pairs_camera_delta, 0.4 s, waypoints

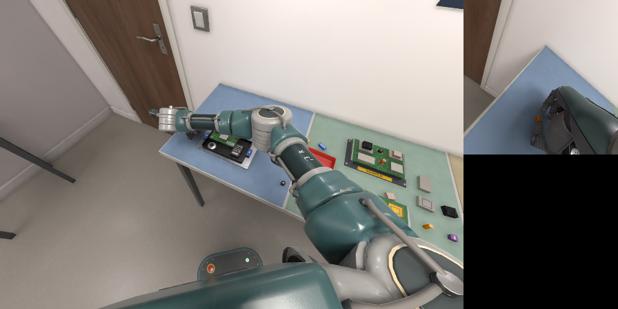R -161 -95 756, 2 52 86, 44 -77 46, 11, tips 18 29 106, 17 65 108, 6 43 74, -10 40 66, -22 39 60. Base. Head -11 57. Camera 586, 0 -55 -84

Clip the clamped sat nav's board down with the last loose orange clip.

position x=+0 y=+6 z=+8 rotation rx=+0.0 ry=+0.0 rz=+0.0 grip=+1 thumb thumb_x=+0 thumb_y=+0 thumb_z=+0 index index_x=+0 index_y=+1 index_z=+0 middle middle_x=+0 middle_y=+0 middle_z=+0 ring ring_x=+0 ring_y=+0 ring_z=+0 little little_x=+0 little_y=+0 little_z=-1 | base forward=+0 left=-1 turn_left=+0.0
